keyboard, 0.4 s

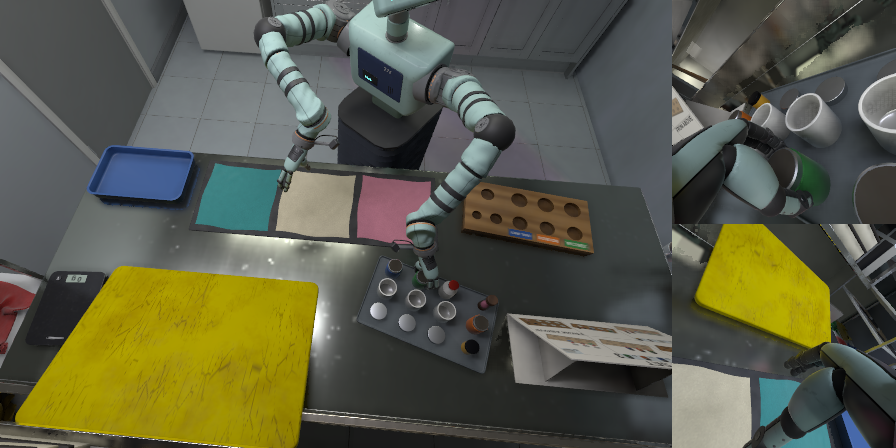R -105 861 573, 0 100 0, -68 0 -73, 81, tips 13 -10 103, 18 89 104, 3 90 105. L 277 1005 310, 0 100 0, -50 -1 86, 42, tips 13 -12 104, 18 -67 105, 3 -67 105. Base. Camera 1055, 1 90 44, 100 -1 0

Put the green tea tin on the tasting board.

L> r3 x15 thumb 0 -1 0 index -1 3 -1 middle 0 1 -1
